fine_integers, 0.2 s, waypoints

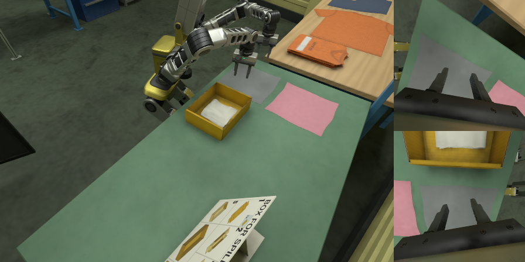R 376 -52 940, 0 0 -100, -100 2 0, 52. L 449 188 935, 0 0 -100, 100 -1 0, 52. Base. Camera 476 -1057 1622, -21 62 -76, 94 34 2
37583,-5211,93984,21973,-22433,-4,5203,44939,18786,93475,22325,22089,50,5197,0,0,0

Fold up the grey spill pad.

37724,-5226,91284,20459,-23822,-6,5203,44657,18816,91075,23810,20477,48,5197,-1,-2,0
